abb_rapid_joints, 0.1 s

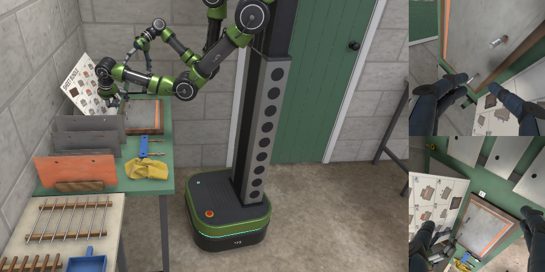R joints 34 -3 131 51 -87 143, 469 -320 989, 31 24 -92, -86 -33 -38, 126, tips 0 -75 145, 12 74 146, -12 74 147. L joints -23 32 72 11 -88 -130, 566 -100 898, -44 -50 -75, 79 17 -58, 31, tips 0 26 145, 12 -22 147, -12 -21 147. Torso joints 622. Base. Camera 536 1246 1583, -24 -80 -56, -97 25 5
T_ROB_R: MoveAbsJ [34.4,-3.3,131.4,51.0,-86.8,142.9], vmax, fine, tool0;
T_ROB_R: g_MoveTo 126.1;
T_ROB_R: Set_thumb [0.0,-75.1,145.3];
T_ROB_R: Set_index [11.5,73.9,146.5];
T_ROB_R: Set_middle [-11.5,74.2,146.7];
T_ROB_L: MoveAbsJ [-22.8,31.6,71.9,10.6,-87.9,-129.7], vmax, fine, tool0;
T_ROB_L: g_MoveTo 30.6;
T_ROB_L: Set_thumb [0.0,26.2,144.7];
T_ROB_L: Set_index [11.5,-21.6,146.8];
T_ROB_L: Set_middle [-11.5,-21.4,146.7];
Set_torso [621.8];
Set_base [0.0,0.0,0.0];

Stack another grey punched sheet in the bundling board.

T_ROB_R: Set_thumb [0.0,-75.7,145.2];
T_ROB_R: Set_index [11.5,73.7,146.5];
T_ROB_R: Set_middle [-11.5,74.6,146.1];
T_ROB_L: MoveAbsJ [-21.1,28.5,82.8,5.3,-91.9,-123.7], vmax, fine, tool0;
T_ROB_L: g_MoveTo 28.4;
T_ROB_L: Set_thumb [0.0,23.9,145.2];
T_ROB_L: Set_index [11.5,-21.5,146.3];
T_ROB_L: Set_middle [-11.5,-21.7,146.8];
Set_base [0.1,0.0,0.0];
